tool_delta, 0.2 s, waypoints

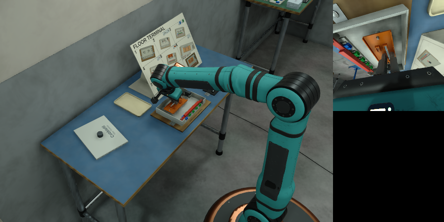R 38 967 1098, 25 91 34, -80 0 59, 9. Camera 1010, 0 69 73, 100 0 0

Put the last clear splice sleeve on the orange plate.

R494499490500500500501
